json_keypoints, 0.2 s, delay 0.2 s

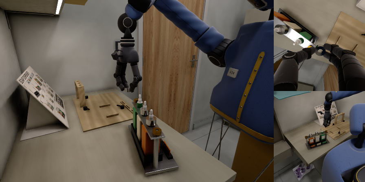R 659 -84 210, 1 0 -100, 61 -80 0, 23, tips 0 -23 176, 15 22 177, -15 23 178. Base. Camera 733 552 401, -17 -93 -31, -98 18 0
{"arm": {"points": [658.4, -84.7, 330.0, 646.3, -67.5, 209.9, 672.1, -101.4, 210.0], "thumb": [0.0, -22.7, 175.5], "index": [15.2, 21.9, 177.1], "middle": [-15.2, 22.8, 177.8]}, "base": [0.0, 0.0, 0.000]}

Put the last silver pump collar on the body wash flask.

{"arm": {"points": [622.1, -24.7, 356.0, 610.0, -20.2, 236.0, 636.3, -27.9, 236.1], "thumb": [0.0, -7.1, 169.7], "index": [15.2, 12.1, 174.0], "middle": [-15.2, 7.8, 172.8]}}
